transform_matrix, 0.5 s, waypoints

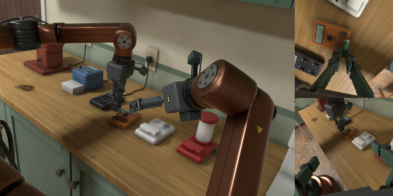R 509 -281 1154, 39 73 -56, 89 -46 1, 138. L 643 -7 992, 3 9 -100, -97 -23 -5, 13. Camera -8 -619 1468, 73 53 -44, 63 -77 11
right matrix: 0.246 0.890 0.385 0.509 0.505 -0.457 0.732 -0.281 0.827 0.015 -0.561 1.154; gripper: 0.138
left matrix: 0.229 -0.973 0.027 0.643 -0.970 -0.226 0.091 -0.007 -0.083 -0.047 -0.995 0.992; gripper: 0.013

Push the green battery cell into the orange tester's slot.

right matrix: 0.245 0.890 0.385 0.509 0.505 -0.456 0.733 -0.281 0.828 0.015 -0.561 1.154
left matrix: 0.196 -0.980 -0.035 0.659 -0.965 -0.199 0.170 -0.006 -0.174 0.000 -0.985 0.977; gripper: 0.000
